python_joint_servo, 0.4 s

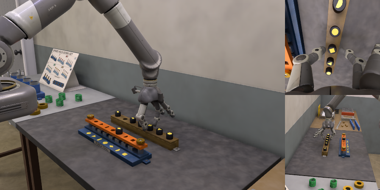R joints 5 49 -12 95 4 42 -39, 622 -141 918, 0 0 -100, 100 4 0, 41, tips 0 -33 176, 30 125 157, 0 31 178, -30 125 156. Torso joints 879. Camera -182 -915 1382, 67 69 -29, 71 -70 0
arm.servo_j([0.090, 0.863, -0.207, 1.666, 0.070, 0.741, -0.674])
arm.gripper.move(0.041)
arm.move_thumb(0.000, -0.033, 0.176)
arm.move_index(0.030, 0.125, 0.157)
arm.move_middle(0.000, 0.031, 0.178)
arm.move_ring(-0.030, 0.125, 0.156)
torso.move(0.879)

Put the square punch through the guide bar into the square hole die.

arm.servo_j([0.094, 0.870, -0.202, 1.667, 0.072, 0.729, -0.678])
arm.gripper.move(0.025)
arm.move_thumb(0.000, -0.024, 0.176)
arm.move_index(0.030, 0.124, 0.157)
arm.move_middle(0.000, 0.020, 0.178)
arm.move_ring(-0.030, 0.124, 0.156)
